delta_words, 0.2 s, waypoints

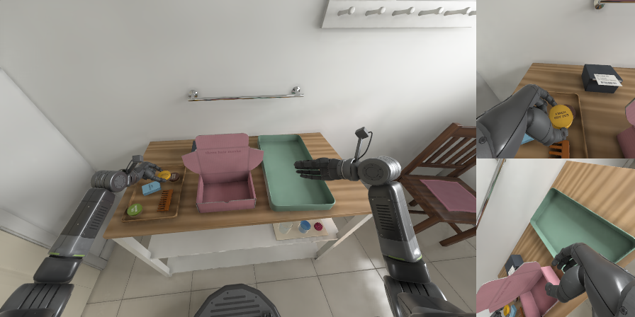R 221 411 404, -92 29 28, 40 65 64, 37, tips 15 21 124, 21 73 125, 4 73 125, -12 74 122, -28 76 109. L -343 547 468, 52 81 28, 48 0 -88, 31, tips 16 -14 124, 15 -76 125, 6 -44 64, -9 -41 57, -21 -41 52. Base. Head -5 42. Camera 633, 0 69 73, 100 0 0

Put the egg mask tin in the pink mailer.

R right 0 open 1t500499500i500500500r500500500l500500500 L right 48 up 12 near 31 cw 4 close 15t501481497i501518497m500500499r499499499l500500500 B500500500 E499499
